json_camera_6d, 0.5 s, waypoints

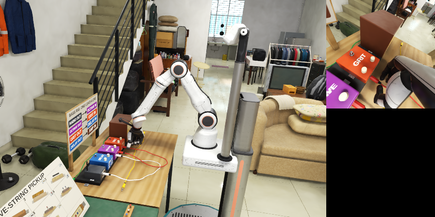R -246 288 1804, -29 95 8, 6 -6 100, 7, tips 24 46 154, 25 87 157, 9 62 106, -14 57 94, -30 55 85. Base. Camera 910, 6 -94 -33
{"arm": {"position": [-0.246, 0.288, 1.804], "rotation": [-0.955, -0.295, 0.035, 0.056, -0.065, 0.996], "gripper": 0.007, "thumb": [0.024, 0.046, 0.154], "index": [0.025, 0.087, 0.157], "middle": [0.009, 0.062, 0.106], "ring": [-0.014, 0.057, 0.094], "little": [-0.030, 0.055, 0.085]}, "base": [0.000, 0.000, 0.000]}

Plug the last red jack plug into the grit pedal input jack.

{"arm": {"position": [-0.245, 0.288, 1.804], "rotation": [-0.955, -0.294, 0.035, 0.056, -0.065, 0.996], "gripper": 0.000, "thumb": [0.024, 0.052, 0.154], "index": [0.026, 0.079, 0.157], "middle": [0.009, 0.062, 0.105], "ring": [-0.014, 0.057, 0.094], "little": [-0.030, 0.055, 0.085]}, "base": [0.000, 0.000, 0.000]}
